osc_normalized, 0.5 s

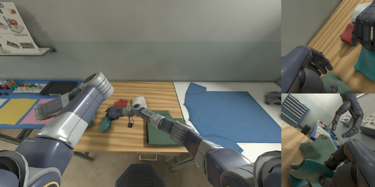R 455 232 210, 1 59 -81, 1 81 59, 5, tips 16 27 123, 21 47 125, 6 48 126, -12 47 122, -28 86 110. L 461 368 294, 8 -3 -100, -90 42 -9, 30, tips 14 -25 124, 21 -69 125, 4 -69 125, -13 -70 122, -28 -72 109. Base. Head 0 49. Camera 113 1 887, 66 0 -75, 0 -100 0

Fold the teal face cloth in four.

[-0.003, -0.197, -0.143, 0.028, 0.001, 0.010, 1.00, 0.000, 0.000, 0.000, 0.000, 0.000, 0.000, 0.000, 0.000, 0.000, 0.000, 0.000, 0.000, 0.000, 0.000, 0.000, 0.000, 0.000, 0.000, 0.000, 0.000, 0.000, 0.38, 0.000, 0.000, 0.000, 0.000, 0.000, 0.000, 0.000, 0.000, 0.000, 0.000, 0.000, 0.000, 0.000, 0.000, 0.000, 0.000, 0.000, 0.000, 0.000, 0.000]
